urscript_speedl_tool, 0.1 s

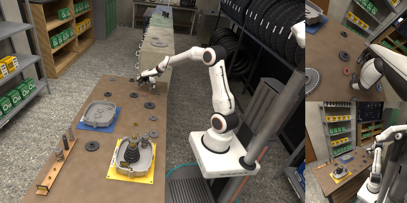R 21 785 1305, -5 100 2, -92 -5 38, 24, tips 24 35 155, 24 99 156, 9 62 105, -14 57 94, -30 55 85. Base. Camera 839, 6 57 82, 100 -10 0

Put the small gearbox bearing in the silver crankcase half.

speedl(in_tool([0.040, -0.067, 0.000, 0.00, 0.00, 0.00]), a=5)
rq_move(210)
set_thumb([0.000, 0.000, 0.000])
set_index([0.000, 0.000, 0.000])
set_middle([0.000, 0.000, 0.000])
set_ring([0.000, 0.000, 0.000])
set_little([0.000, 0.000, 0.000])
set_base([0.000, 0.000, 0.00])
